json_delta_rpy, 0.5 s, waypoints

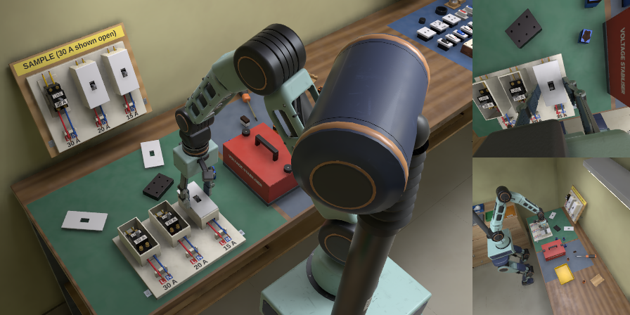R 466 68 885, 5 0 -100, 0 -100 0, 57. Base. Camera -284 539 1920, 55 -44 -71, -62 -78 1

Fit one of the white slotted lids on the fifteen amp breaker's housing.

{"arm": {"position": {"x": -1.4, "y": -0.1, "z": 1.0}, "grip": 0.34}, "base": {"forward": 0.2, "left": -0.3, "turn_left": 0.0}}
